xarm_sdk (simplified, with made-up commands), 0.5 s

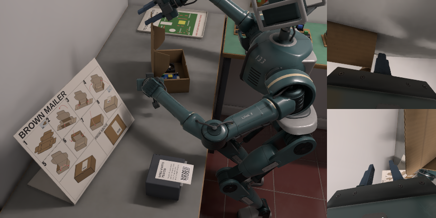R 562 -82 341, 87 5 -49, -49 -2 -87, 42. L 552 -47 52, 6 -85 -53, 100 7 1, 0. Base. Camera 539 1081 946, -3 -73 -69, -100 4 1
right.set_servo_cartesian([562.3, -82.4, 341.4, -119.6, 0.4, -86.6])
right.set_gripper_position(327)
left.set_servo_cartesian([551.8, -46.5, 52.0, 178.7, 58.3, 92.7])
left.set_gripper_position(0)
base.move(0.0, 0.0, 0.0)

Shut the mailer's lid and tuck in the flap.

right.set_servo_cartesian([532.7, -90.5, 316.5, -116.9, 0.2, -88.3])
left.set_servo_cartesian([547.9, -53.5, 51.9, 178.7, 58.3, 91.2])
left.set_gripper_position(3)
base.move(0.1, 0.0, 0.0)
